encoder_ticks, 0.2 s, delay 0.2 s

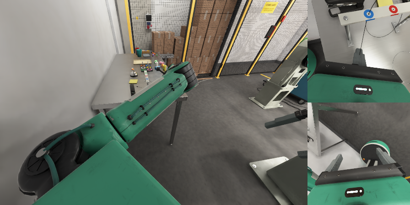R joints 85 49 -62 112 -72 89 -114, 519 -153 1002, 0 45 -89, 0 -89 -45, 110. L joints 101 -9 125 54 18 66 -88, 709 525 841, -24 58 -77, 92 38 0, 0. Torso joints 493. Camera 121 54 1294, 59 49 -64, 64 -77 0
3017,2606,1343,3324,1225,3063,752,110,3197,1951,3474,2663,2253,2801,1044,0,493

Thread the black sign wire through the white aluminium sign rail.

3014,2607,1342,3326,1223,3061,750,110,3251,1920,3542,2718,2344,2761,970,0,495
